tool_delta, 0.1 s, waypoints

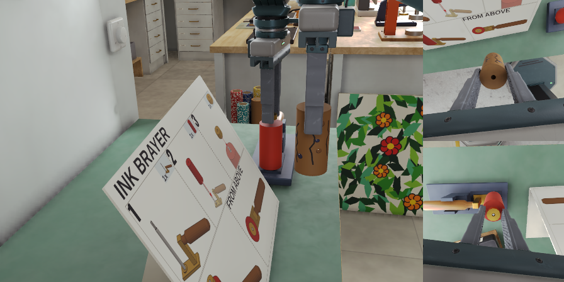R 112 331 885, 1 100 0, -40 0 -92, 33. L 142 238 612, 0 100 0, 24 0 97, 49. Base. Camera 481, -2 40 92, 100 4 0

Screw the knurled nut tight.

R500500500500500403501 L501499500500500499490 B500500500
